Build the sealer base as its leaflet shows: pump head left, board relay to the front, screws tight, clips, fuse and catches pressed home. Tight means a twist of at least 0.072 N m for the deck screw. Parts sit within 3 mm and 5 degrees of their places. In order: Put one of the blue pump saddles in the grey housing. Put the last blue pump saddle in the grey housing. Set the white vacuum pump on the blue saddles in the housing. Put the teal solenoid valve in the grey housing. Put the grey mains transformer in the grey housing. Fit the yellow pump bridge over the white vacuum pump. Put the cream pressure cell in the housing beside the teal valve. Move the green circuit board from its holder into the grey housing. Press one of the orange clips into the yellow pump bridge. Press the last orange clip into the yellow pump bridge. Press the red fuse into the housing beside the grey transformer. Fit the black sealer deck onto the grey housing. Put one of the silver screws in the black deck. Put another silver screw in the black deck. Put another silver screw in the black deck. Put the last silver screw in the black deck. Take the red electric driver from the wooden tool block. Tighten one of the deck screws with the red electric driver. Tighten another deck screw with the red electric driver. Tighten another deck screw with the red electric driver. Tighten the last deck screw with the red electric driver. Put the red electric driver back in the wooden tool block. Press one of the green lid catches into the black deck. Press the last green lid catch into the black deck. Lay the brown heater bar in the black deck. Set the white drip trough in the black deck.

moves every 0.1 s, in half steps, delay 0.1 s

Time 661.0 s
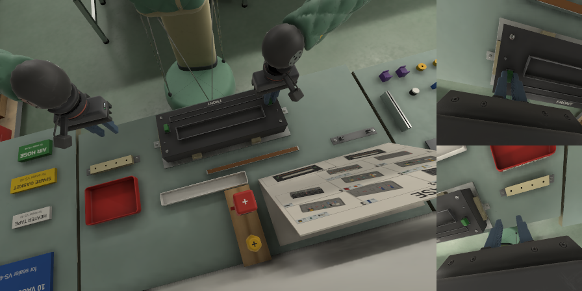C569 R409629315500600500402500478030e295579368 L524646345501600500403501475011e617568427

L497492501
hold
hold
L497494501500500500519
L497496501e491494484
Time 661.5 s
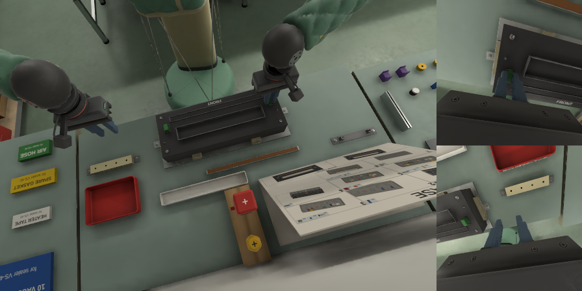C569 R409629315500600500402500478030e294578369 L524646345501600500403501475011e617568428

Le492490487
L497498501
hold
hold
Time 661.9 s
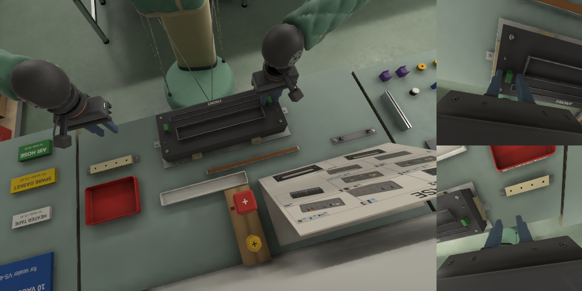C569 R409629315500600500402500478030e294578369 L524646345501600500403501475030e616567427

hold
hold
L497480501501504498500
L502464494501512498500
L510464472500532500500
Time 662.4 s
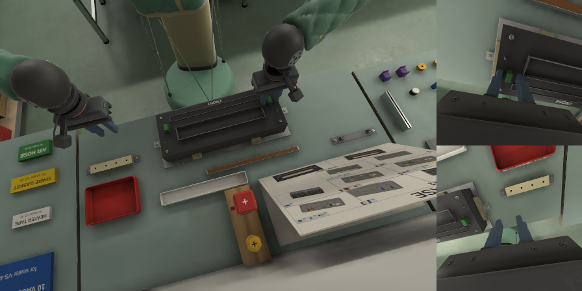C569 R409629315500600500402500478030e294578369 L524645345501600501403501476030e616566427

L520476450500552500500
L526486439500564500500
L526492439500568500500e486494469
L526498441500568500500e483492466
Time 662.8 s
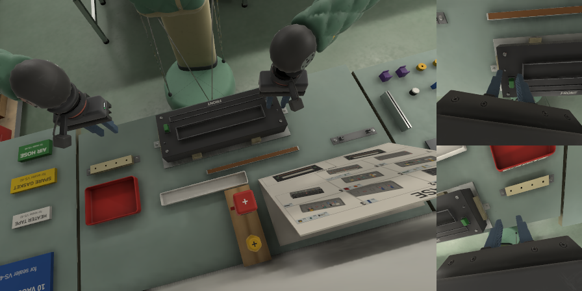C569 R409629315500600500402500478030e294578369 L528640335501600500401501510030e615565425

L524498441500568500500
L520506450500554500500
L516510461498540499500
L509506480498522499500
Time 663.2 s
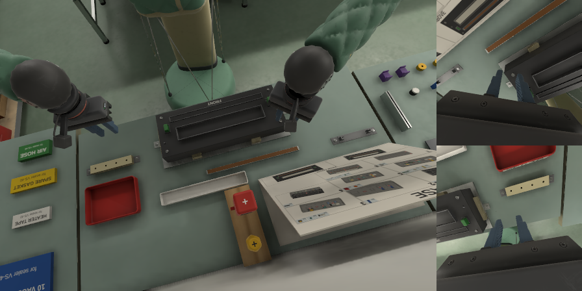C569 R409629315500600500402500478030e294578369 L534641323501600501416500554030e612565420

L502498494
hold
hold
R478484496 L484486492500522500500
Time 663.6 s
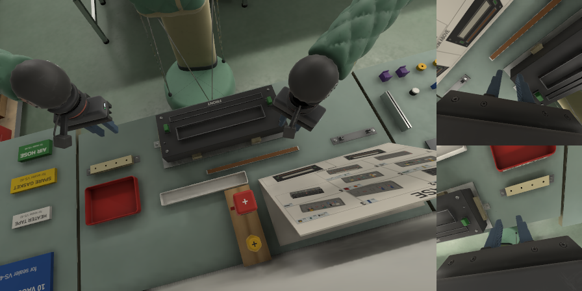C569 R409629315500600500402500478030e294578369 L535642320501600500421501562030e612565418

R453472489 L470478483500544500500e474486459
R418470481500502500500 L456480474500562500500e468486448
R397478478 L453490470500570500500e467494445
R407484481 L456506474500564500500e467506445
